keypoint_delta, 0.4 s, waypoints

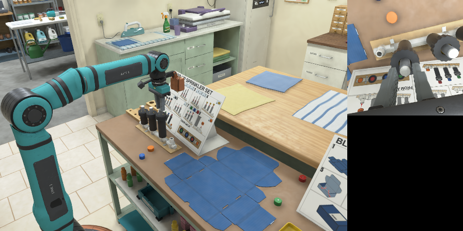R -89 595 1137, 0 100 0, -61 0 79, 24. Base. Camera 793, -2 49 87, 100 4 0

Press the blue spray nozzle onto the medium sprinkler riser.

R499495500512500484489501514 B500500500
